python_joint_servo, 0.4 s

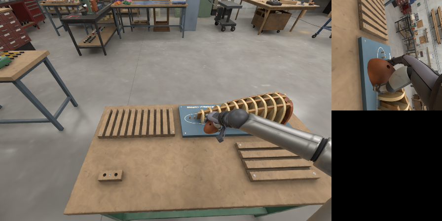R joints 109 70 57 109 -116 -40 14, 531 -251 120, 16 -26 -95, 84 54 -1, 62, tips 11 4 105, 20 79 107, 5 79 105, -8 36 47. Torso joints 840. Base. Camera 131 -5 653, 69 -2 -72, -3 -100 0
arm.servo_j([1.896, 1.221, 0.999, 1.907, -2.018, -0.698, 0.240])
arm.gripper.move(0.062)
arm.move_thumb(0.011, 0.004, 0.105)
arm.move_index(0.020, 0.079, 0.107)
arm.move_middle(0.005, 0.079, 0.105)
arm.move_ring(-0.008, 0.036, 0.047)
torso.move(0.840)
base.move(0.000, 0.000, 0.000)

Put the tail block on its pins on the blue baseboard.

arm.servo_j([1.826, 0.881, 1.046, 1.583, -2.086, -0.831, 0.667])
arm.gripper.move(0.048)
arm.move_thumb(0.012, 0.019, 0.105)
arm.move_index(0.020, 0.076, 0.107)
arm.move_middle(0.005, 0.067, 0.104)
